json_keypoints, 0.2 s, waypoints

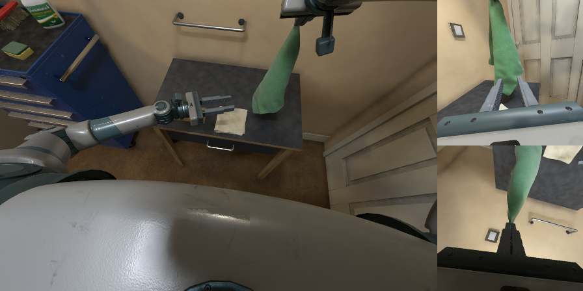R 620 -131 1223, 77 -9 -64, 1 99 -13, 2. L 535 30 955, 37 -92 -7, -93 -37 0, 39. Base. Camera 115 10 1472, 41 6 -91, 15 -99 0
{"right": {"points": [527.7, -119.8, 1299.2, 619.6, -141.6, 1224.4, 619.7, -120.0, 1221.5]}, "left": {"points": [490.2, 141.4, 964.0, 507.7, 19.4, 955.2, 562.3, 41.5, 955.0]}, "base": [0.0, 0.0, 0.000]}

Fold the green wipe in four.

{"right": {"points": [528.9, -114.2, 1300.0, 619.0, -138.2, 1223.8, 620.7, -118.4, 1222.2]}, "left": {"points": [485.9, 141.4, 963.7, 505.4, 19.6, 955.0, 560.1, 42.8, 955.2]}}
